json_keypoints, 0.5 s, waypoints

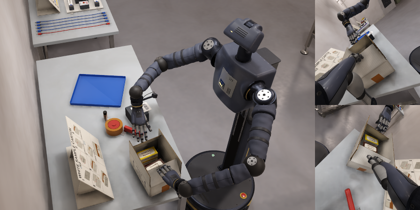R 538 -161 163, -5 -20 -98, 25 95 -20, 28, tips 57 103 75, 27 143 97, 3 150 105, -18 145 98, -39 120 88. L 546 225 133, 0 -21 -98, -1 98 -21, 96, tips 15 37 106, 21 -129 108, 4 -127 109, -13 -131 104, -31 -125 83. Base. Camera 1060 1018 1648, -33 -62 -71, -89 45 2
{"right": {"points": [544.4, -137.3, 281.0, 532.1, -183.7, 168.4, 544.4, -138.2, 158.6], "thumb": [56.6, 103.5, 74.6], "index": [27.0, 143.4, 96.6], "middle": [3.4, 149.9, 104.8], "ring": [-17.9, 145.0, 97.6], "little": [-39.4, 120.4, 88.5]}, "left": {"points": [545.8, 249.9, 250.5, 545.5, 281.3, 121.0, 546.3, 167.9, 145.4], "thumb": [15.2, 36.5, 106.4], "index": [20.9, -129.0, 107.7], "middle": [4.0, -126.8, 109.4], "ring": [-12.5, -130.5, 104.5], "little": [-30.7, -125.1, 83.2]}, "base": [0.0, 0.0, 0.000]}

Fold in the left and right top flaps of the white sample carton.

{"right": {"points": [544.7, -99.5, 232.1, 532.1, -146.7, 119.7, 544.7, -99.9, 109.5], "thumb": [55.6, 103.5, 74.6], "index": [27.1, 143.0, 96.7], "middle": [5.3, 152.5, 102.7], "little": [-39.7, 122.3, 85.7]}, "left": {"points": [545.7, 211.1, 202.5, 545.4, 242.7, 73.0, 545.8, 129.3, 97.2], "thumb": [15.8, 36.7, 106.0], "index": [20.9, -130.1, 107.0], "middle": [3.5, -132.0, 107.5], "ring": [-12.0, -131.0, 104.0], "little": [-30.7, -125.4, 83.3]}}
